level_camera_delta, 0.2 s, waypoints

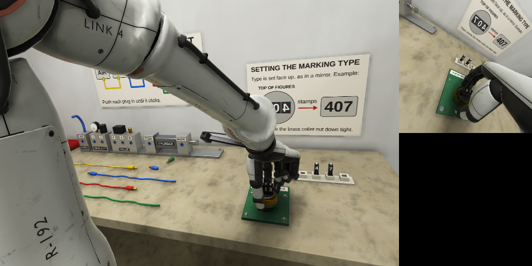R 139 397 572, 2 100 0, 56 -1 83, 66, tips 21 23 177, 34 110 178, 9 110 178, -14 57 94, -31 55 85. Base. Camera 1331, -4 33 94, 99 11 0

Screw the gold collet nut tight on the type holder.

R500500500500487500501t500500500m500500500l500500500
